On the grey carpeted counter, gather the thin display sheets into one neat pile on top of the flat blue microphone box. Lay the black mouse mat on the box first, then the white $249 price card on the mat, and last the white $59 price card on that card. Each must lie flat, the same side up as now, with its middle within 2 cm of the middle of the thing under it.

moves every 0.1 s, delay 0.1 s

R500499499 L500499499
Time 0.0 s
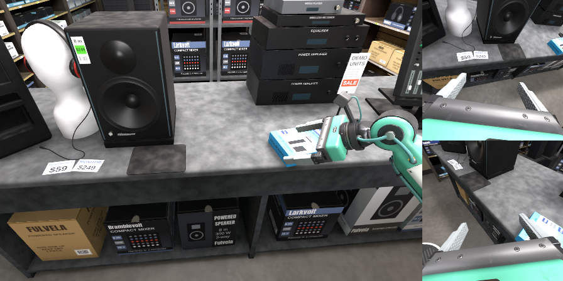C538 R554599367433556549547480586110e637615275 L385580328530565570594490469110e347607225

R499499499
R494497499500499503500
R486494498500497507500e496503504
R476490497500495511500e495502506
R467484497500493516500e492504509
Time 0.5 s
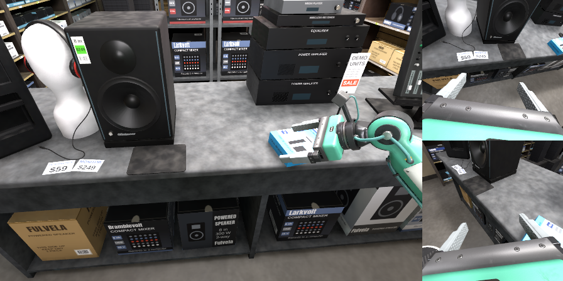C538 R549598367428552547545483588110e636616276 L385580328530565570594490469110e347607226

R460478496500492521500e488506512
R456473496499492525500e486507514
R454467496497492528500e483507516
R454461497495492531500e481507518
R457457500493494534500e479507520
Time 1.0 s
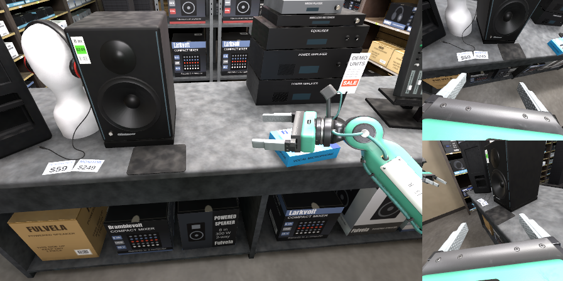C538 R527584366408517534535504593110e630618282 L385580328530565570594490469110e347607225

R461456505490496536500e476508521
R465458511486499536500e474507522
R469464518482501534500e472505523
R471473525478503531500e471504524
R472485530474504528500e469502524
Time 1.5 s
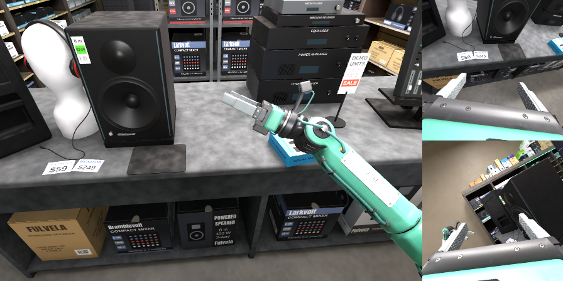C538 R508564372412467535518545588110e618621294 L385580328530565570594490469110e347607225

R470499534470506524500
R467513534468507518500e469498523
R464526531466507512500e469496522
R461539526465506506500e470494521
R460548517466505501500e472492520
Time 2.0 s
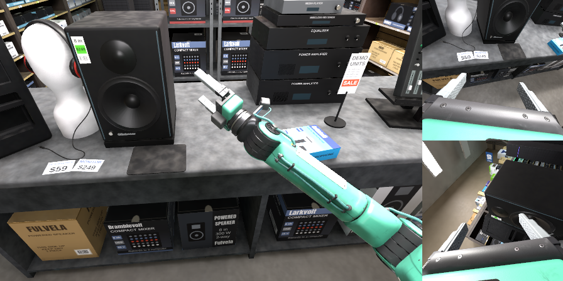C538 R490569390430468564503588547110e602620306 L385580328530565570594490469110e347607225

R460553508468504497500e474491518
R462554499470503493500e475490516
R467553492472502491500e477490515
R472550487476501490500e480491513
R477544485480501489500e482491511
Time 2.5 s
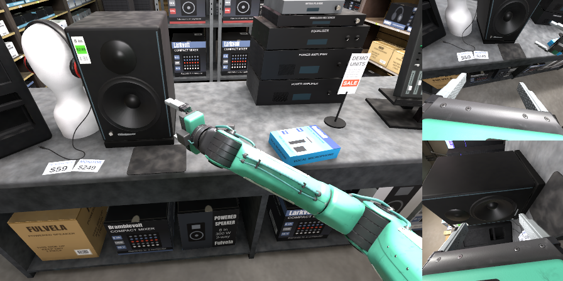C538 R470597392434514574513599494110e589616315 L385580328530565570594490469110e347607225

R482536484483500490500e484491509
R488528485487499492500
R493519488491499494500
R497510493494500496500
R499504496
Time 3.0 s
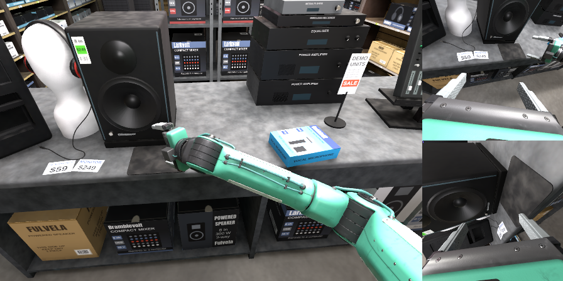C538 R462614385438541567528591470110e582613319 L385580328530565570594490469110e347607225

hold
hold
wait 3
R502497499
hold
hold
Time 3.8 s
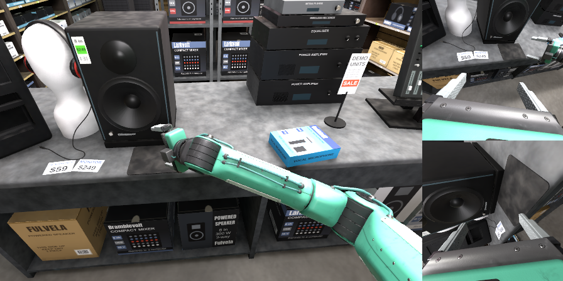C538 R462614384439543567529591469110e581613319 L385580328530565570594490469110e347607225

hold
R496507505500500500460
R491515510500500500460
R487520513500500500460
R486521515501500500476
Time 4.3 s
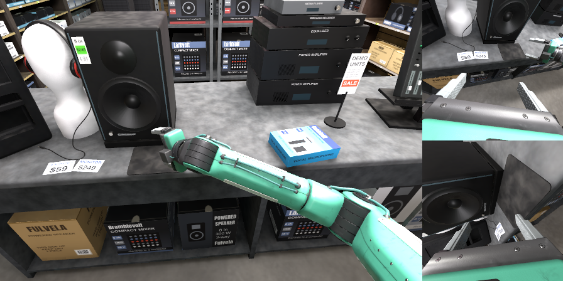C538 R460617387439543567529590469085e579613319 L385580328530565570594490469110e347607225

R486521515
R487520514
R489517511
R492512508
R497506505
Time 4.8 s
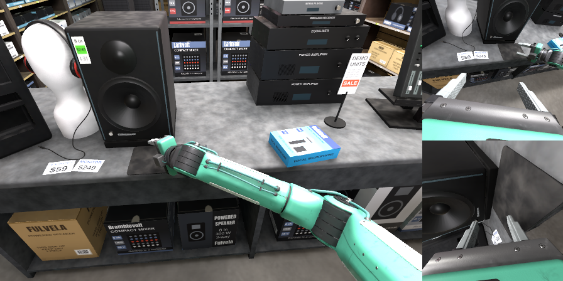C538 R452629394439542567529591469061e570616319 L385580328530565570594490469110e347607225

hold
R501499499
hold
R501499499
R501501499
R501503499
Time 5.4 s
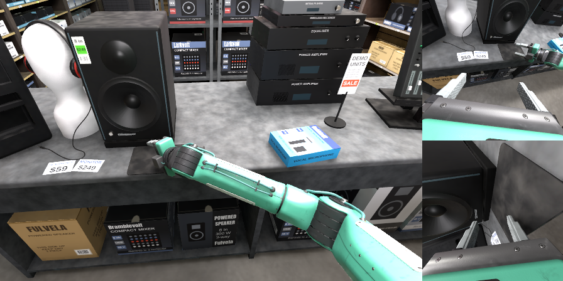C538 R451630396439542567529591469061e569616319 L385580328530565570594490469110e347607225

R501504499
R501504499
R501504499
R501504499
R501504499
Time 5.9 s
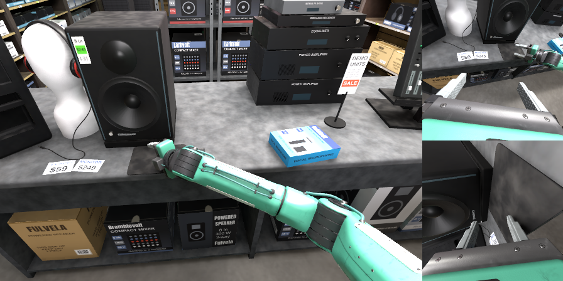C538 R451633396439542567529591469061e568618318 L385580328530565570594490469110e347607225

R501499499
hold
hold
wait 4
R501500498
R501501496
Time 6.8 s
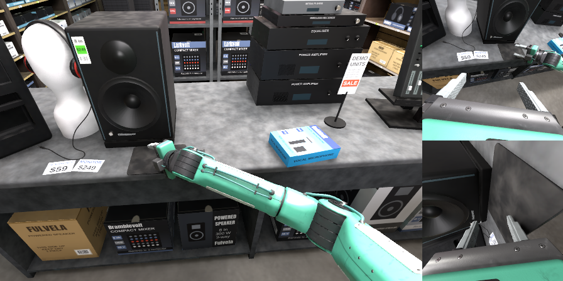C538 R451633396439542567529591469061e568618318 L385580328530565570594490469110e347607225

R501501489
R502501483
R502501480
R502501481
R501501488
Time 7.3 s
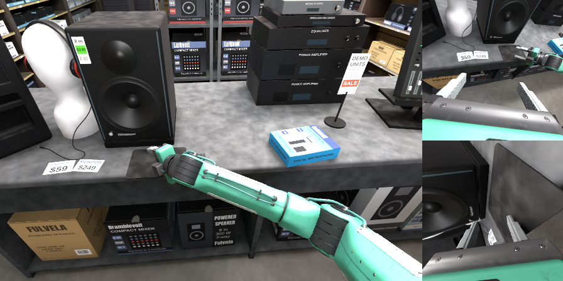C538 R452634390439542567529591470060e570621316 L385580328530565570594490469110e347607225

R501501495
hold
hold
R501496499499500500490
R501492499
R501492489502500502500
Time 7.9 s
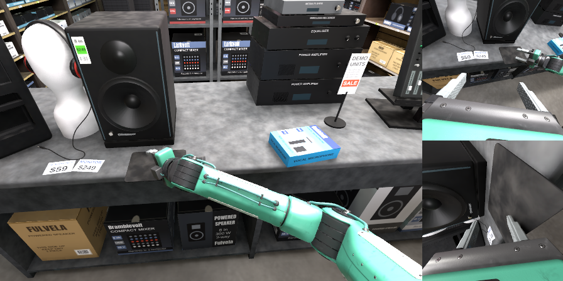C538 R452633388439542567529591469057e571622315 L385580328530565570594490469110e347607225

R502495477505500505500
R503498467507500507500
R502501466509500508500
R501511474510500510500
R501520485511500511500
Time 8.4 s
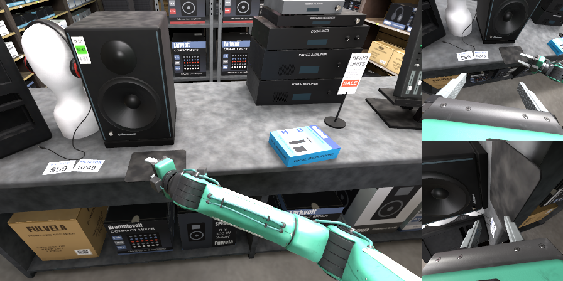C538 R452632376436530570521595478050e574631307 L385580328530565570594490469110e347607225

R502523496511500510500
R502520502510499508500
R502514509508500506500
R501507513506500505500
R500503515504500504500
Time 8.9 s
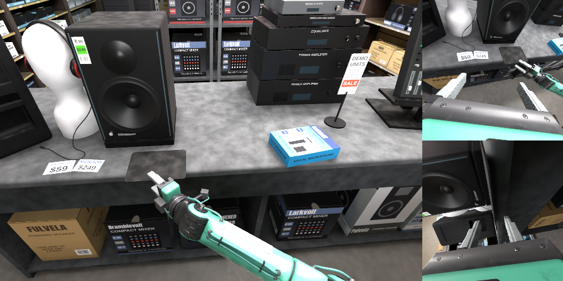C538 R452642375432507573505600495050e570648288 L385580328530565570594490469110e347607225

R501501514503500504500
R501500508
hold
hold
hold
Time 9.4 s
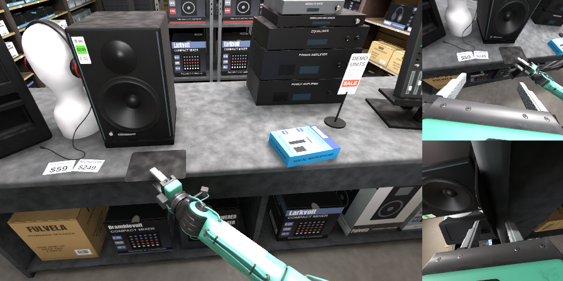C538 R452643380432500573500600500050e564650284 L386580328530565570594490469110e347607225

R501499499500500500460
R501499499500500500460
R501499499501500500460
hold
R501499499500500500500
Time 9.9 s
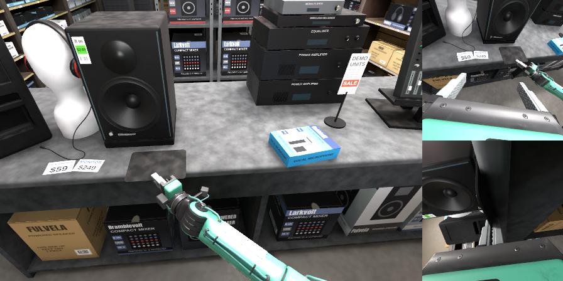C538 R452643380432500573500600501002e564650284 L385580328530565570594490469110e347607225

hold
hold
hold
R506488497500497500500 L501499499500500500460
R513477495500494500500 L501500500500500500460
R525474496500492500500 L503504506499497497460
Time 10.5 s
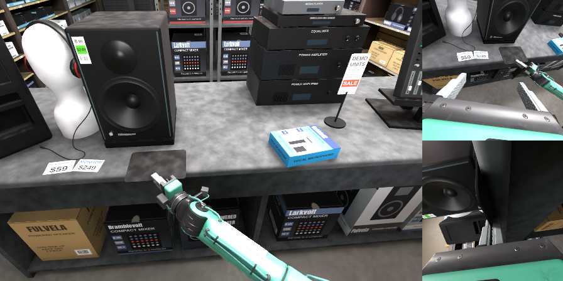C538 R453641380431500573500600500002e566650286 L386580328530565570594490469110e347607225

R536479498499491500500 L504509513497495493461
R545483501499491499500 L504514520495492489500
R550486503499492499500 L504517524494491487500
R551487503499492500500 L504519526494490486500
R551487503498492500500 L504519526495490486500
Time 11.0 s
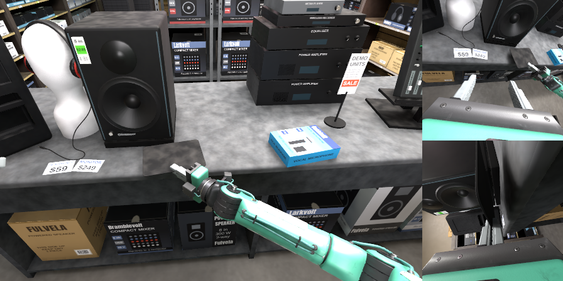C538 R472632379422502562501600498002e595634297 L387586336532565569595474480070e347607228

R551487503498492499500 L504519526495490486500
R552488503499492499500 L505519526494490486500
R552488503499492499500 L505520527494489486500e511515523
R552488503499492500500 L505519527494489486500e513517523
R551488503498493500500 L504519527494490487500e514517523
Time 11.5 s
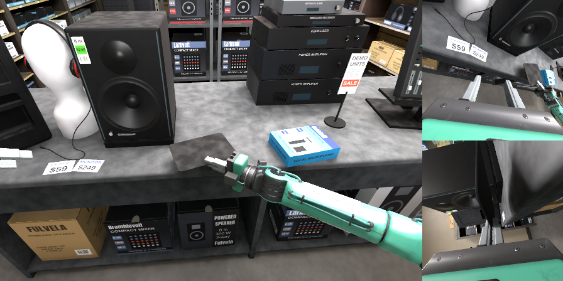C538 R499626381414505550503600495002e621613298 L389597351537564568586449501050e350612237

R551489503498493499500 L504519526494490487500
R552489503499494499500 L505520526494490486500
R553490504499496499500 L505519526494490486500
R553493505 L504519527495490486500
R552495505499500500500 L504519527495489486500
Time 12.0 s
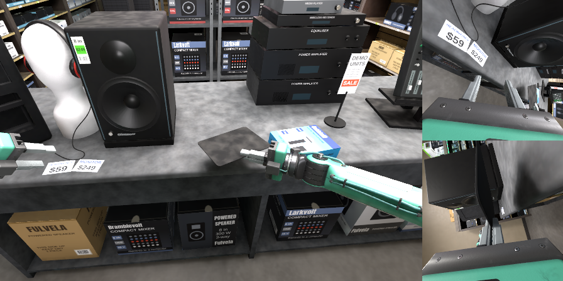C538 R526620383409507540505600493002e636596292 L391608366540562567569431523050e358620249

R553496506499502500500 L504519526494489486500
R553497507499504500500 L504518526494490486500
R553499508499507500500 L503519528494490487500
R553500508500508500500 L503521528495491488500
R554501508500508500500 L504520527496493491500
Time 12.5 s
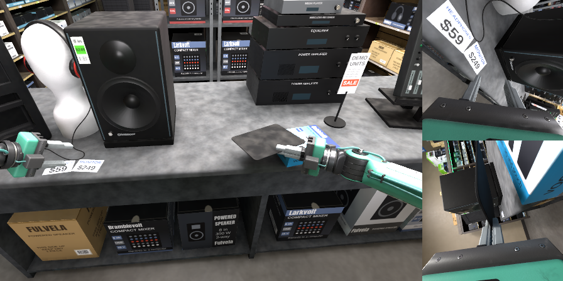C538 R554619387411508545504599490002e645590282 L393618381543559568543420542050e367626259

R553501508500509500500e510491486 L503519525498495494500
R551501508499509500500 L503518523499497497500
R548500507499508500500 L502518522
R537500505500506500500 L502515519
R526500503500505499500 L502512515e513501515
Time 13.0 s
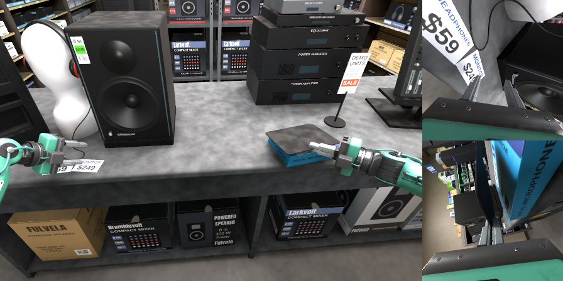C538 R582620391419509558503599488002e650586274 L394629394544557569531418548050e375628269

R512500501 L500507508
hold
hold
R499498499
hold
hold
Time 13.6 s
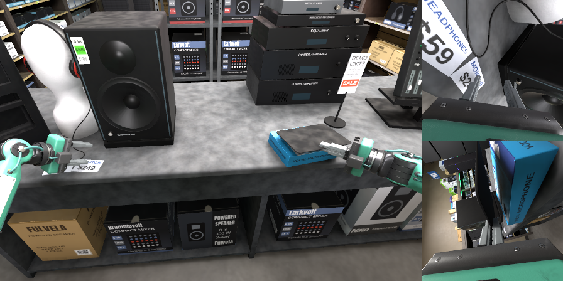C538 R589620392422510561503599488002e651585272 L395633399544557569531418548050e378629272

L499498498
R498499499
L499498498
hold
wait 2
R499504500
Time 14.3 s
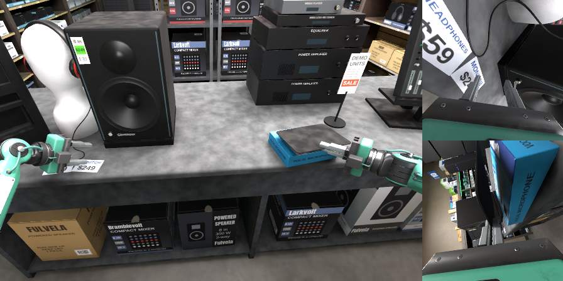C538 R588620392422510561503599488002e651585272 L395632399544557569531418548050e378629272

R499509501
R499512502
R499511502
R499506501
hold
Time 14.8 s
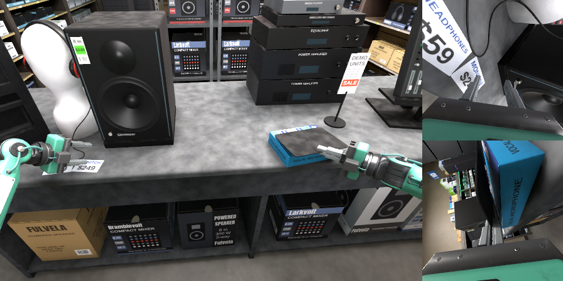C538 R588626393422510561503599488002e650588273 L395633399544557569531418548050e378629272

hold
hold
R499499499500500500540
R499499499500500500540
R500499499501500500540
R500499499501500500523
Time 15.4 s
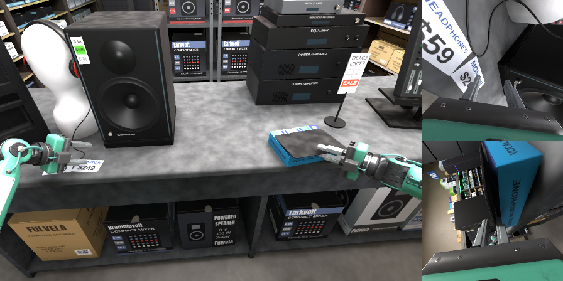C538 R588626393422510561503599488027e650589274 L395632399544557569531418548050e378629272

hold
hold
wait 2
R502499488
R505499477
R506495474
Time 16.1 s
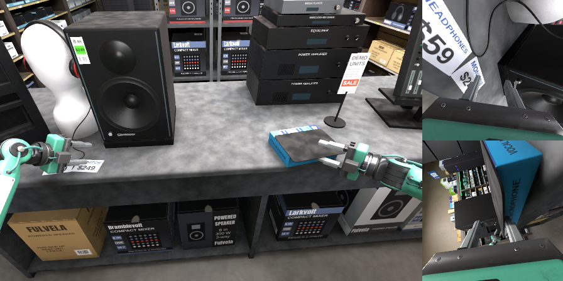C538 R588626392422510561503599489050e650588272 L395633398544557569531418548050e378629272

R504491480
R500491493
R498494505
R496497512
R496498513
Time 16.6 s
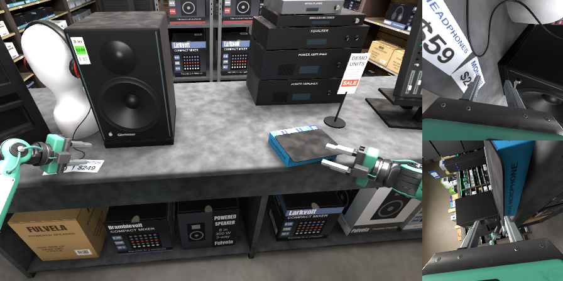C538 R590623386422510561503599489050e653585267 L395632399544557569531418548050e378629272

R496498513
R496498513
R496499512
R496499511
R498498507
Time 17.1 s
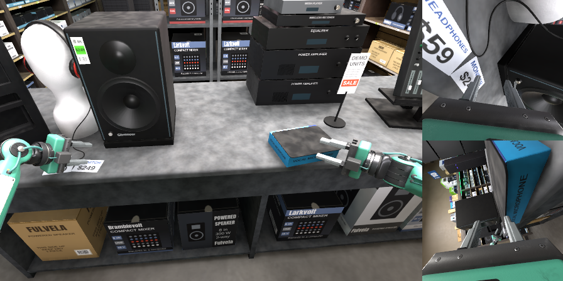C538 R588623393421510561503599489050e650588273 L395633399544557569531418548050e378629272

hold
hold
R499499498
hold
L500501499
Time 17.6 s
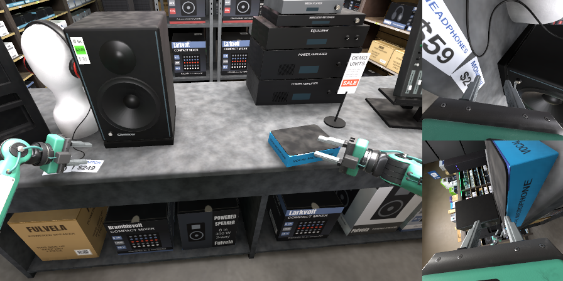C538 R588623395422510561503599489050e649588274 L395632399544557569531418548050e378629272

L500503499
L500505499
L499505499
L499505499
L500504499
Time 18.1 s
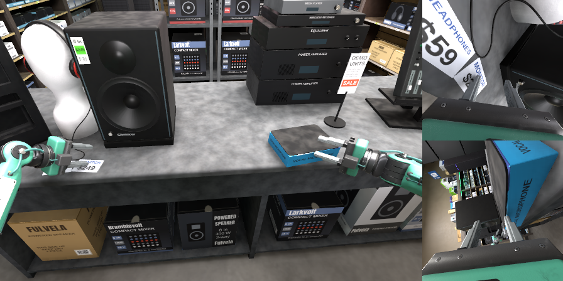C538 R588623395422509561503599489050e649588274 L395635399544557569531418548050e378629271

L500504499
L500499499
hold
hold
hold
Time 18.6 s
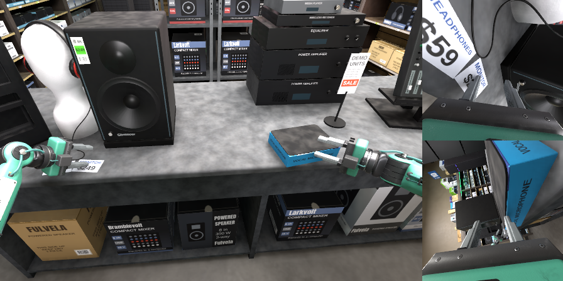C538 R588623395422510561503599489050e649588274 L395635399544557569531418548050e378630271

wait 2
R498498498
R487497492 L500501499
R476496486 L501502499
R466496482500500499500 L505503497500499499500
R462496481 L511502495
R459497482499500498500 L520502492499498500500
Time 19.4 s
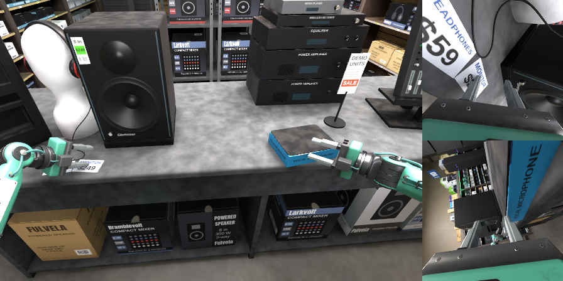C538 R579622390422510561504599489050e650588272 L395635398543557570531418548050e378630271

R458497484 L527503490499496500500
R457498487499501498500 L530503489499496500500
R456500489499501498500 L531503489500496500500
R456501492499501498500 L531503489500496499500
R456502494498500497500 L531502489499496499500
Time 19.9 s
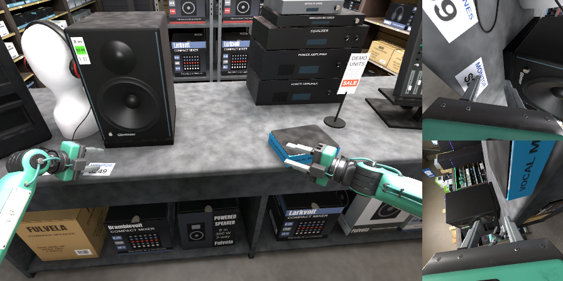C538 R557621383423514562507599487050e649590274 L407635394539557572528418550050e380635267

R456502496498500497500 L531503489499496499500
R456502496499501497500 L532503491499497500500
R455502495499501497500 L533502493499498500500
R456501496498501497500 L533502496
R456502496498500497500 L530502499500499499500
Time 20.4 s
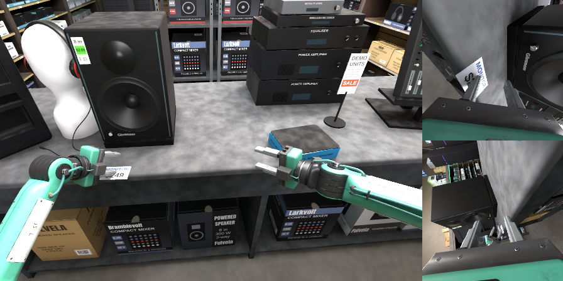C538 R533623381424519563512598484050e642593285 L423635389534558574525418552050e386640265

R456503496499500497500 L524502500
R456502496499501497500 L515498500
R455502496498501497500e472508527 L505494500
R455502495498501497500e471508526 L490491501500501499500
R456502495e469506526 L475490502500502500500
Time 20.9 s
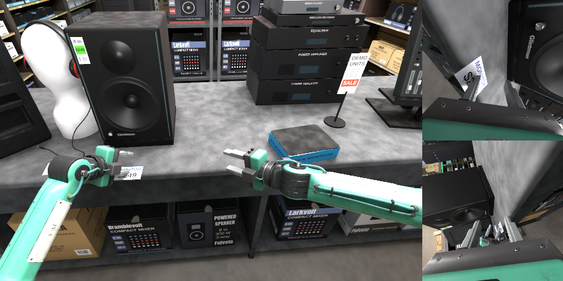C538 R510625379426525563517597481050e630594300 L432634389533558575524418552050e391642267

R456501495499501497500e467504526 L462489503500503500500
R456502495498501497500e465505525 L455488505500503499500
R456502496498501497500 L452490505500503499500
R456503496499500497500 L451493505500503500500e483486502
R456502495499500497500 L451495505501503500500e486486503
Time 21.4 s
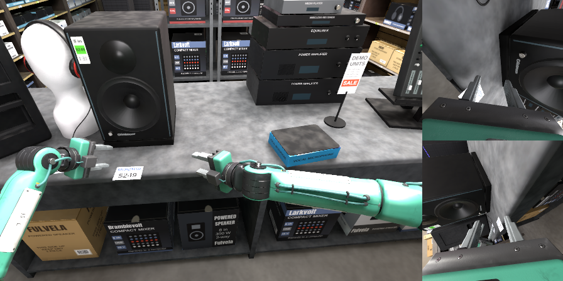C538 R486626377429531563521595478050e613597313 L413630392537557573525418552050e382635267

R457502495498501497500 L451498505500503500500e487486504
R457502496498501497500 L450500505500503500500
R457502495499501497500 L452503505500503500500
R457502495499501498500 L454505504500503500500
R457502495498501498500 L459505504500503500500
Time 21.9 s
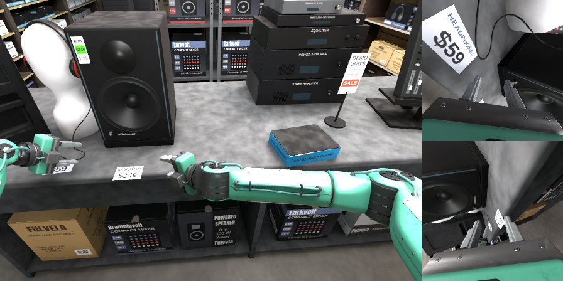C538 R463628375431537563527593475050e592599323 L387630395542557571528418550050e374628268

R458502496498501497500 L468504503
R460501496499500497500 L478502502500501500500
R468501496499500498500e464496506 L490500500
R477500497e473495504 L498499499
R489499498e484497502
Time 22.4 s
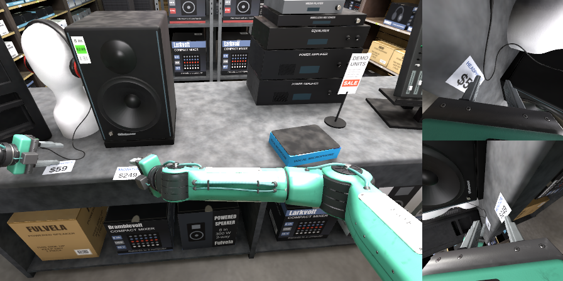C538 R442630374434541562531591472050e570598327 L372632397545557569530418549050e372622271

R497499498500500500500e494500500
Re498501500
hold
hold
hold
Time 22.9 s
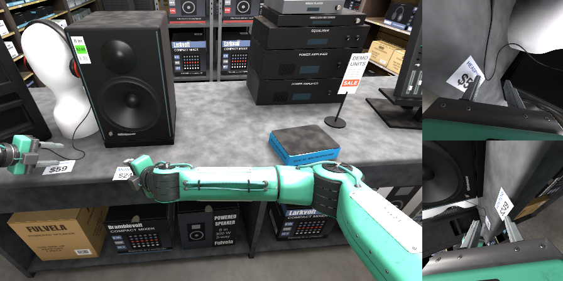C538 R438630373434542562531591472050e567598328 L372632397544557569530418549050e372622271

R502499499
R503499500 L502498500
hold
hold
hold
R500503498503500503500
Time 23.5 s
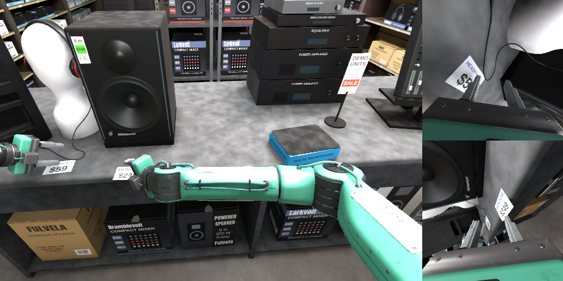C538 R439630374434542562531591472050e567598328 L372632397544557569530418549050e372622272

R500509499506500506500
R500515499508500509500
R499517499510500511500
R498519498511500512500
R499519499511500512500
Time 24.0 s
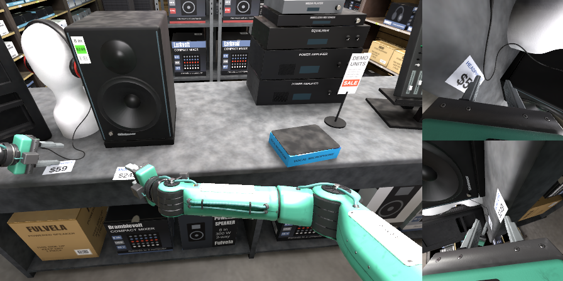C538 R438635374430527566520596482050e568613321 L372632397544557569530418549050e372622272

R500515504510500511500
R501511508509500509500
R501505511507500507500
R502503510505501505500
R501501506
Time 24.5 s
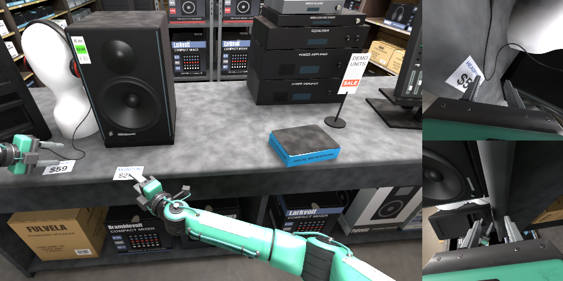C538 R437643377427503568503600498050e563636303 L372632397544557569530418549050e372622272

hold
hold
hold
R501498499500500500460
R501498499500500500460
R501498499501500500460
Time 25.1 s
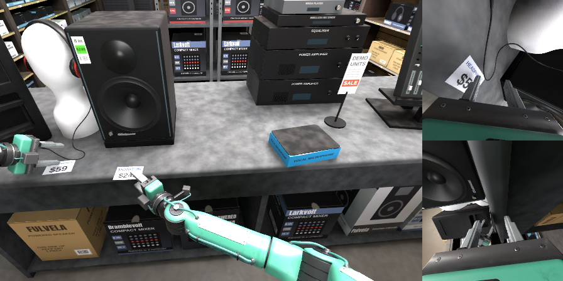C538 R437643378427500569501600500047e561638300 L372632397544557569530418549050e372622272

R501499499501500500475
hold
hold
hold
hold
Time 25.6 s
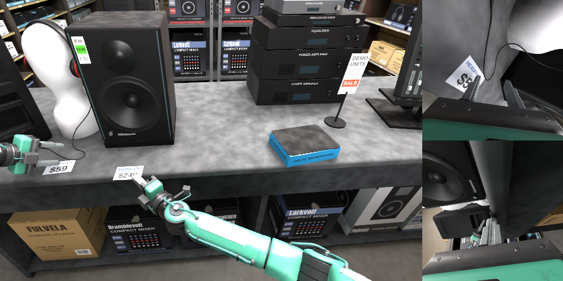C538 R437643379427499569500600501000e561639300 L372632397544557569530418549050e372622272

R507487498499500500500
R515477497
R529473500498499500500e536474523
R540479504496499499500e545471522
R549482509494499499500e549471517
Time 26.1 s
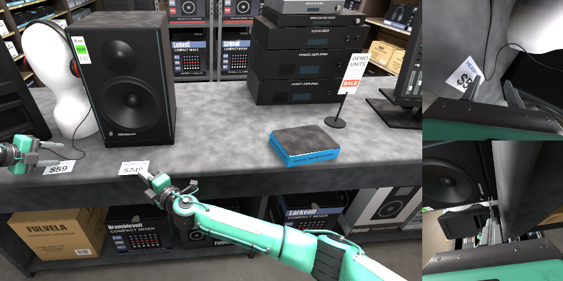C538 R446635378427501569500600498000e570634305 L372632397544557569530418549050e372622272

R552486511493499500500e550471512
R553486511494499500500
R553487512494499499500
R553487511494498499500
R554487511493499500500
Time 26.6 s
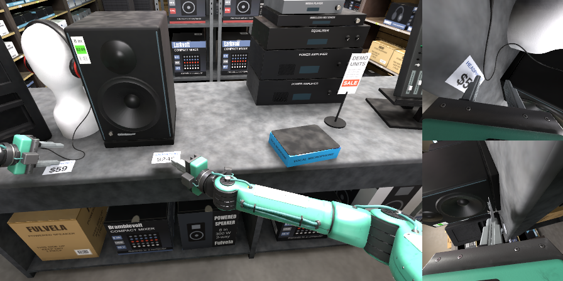C538 R473629384426511567502599487000e596617311 L372632397544557569530418549050e372622272

R554487511493499500500
R553487511494499499500
R553487511494499499500
R553487511493499499500
R554487512493499499500
